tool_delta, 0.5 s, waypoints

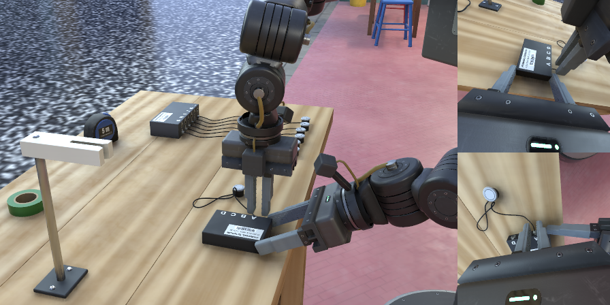R 47 439 732, 0 100 0, 95 0 -30, 13. L 63 448 669, -83 49 26, 30 0 95, 69. Camera 467, 0 42 91, 100 1 0

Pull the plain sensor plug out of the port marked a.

R491500510500500500500 L500500500500500500490
